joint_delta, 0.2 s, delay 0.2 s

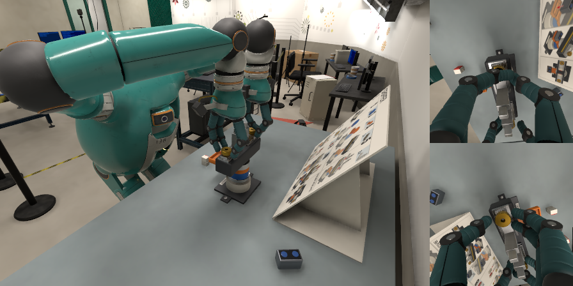R joints 131 74 -83 103 -67 94 86, 486 -199 168, 0 0 -100, -89 46 0, 31, tips 0 -24 145, 12 24 147, -12 24 147. L joints 132 28 -75 69 -74 98 49, 510 -77 166, 1 0 -100, 92 -40 1, 8, tips 0 20 145, 12 10 133, -12 -20 146. Torso joints 392. Base. Camera 652 -601 433, -38 78 -50, 90 43 -2

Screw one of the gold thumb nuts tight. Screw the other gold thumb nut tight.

R496504499502499496497499t500500500i500500500m500500500 L517509455509538477906534t500501500i500434513m500499500 T502 B500501501
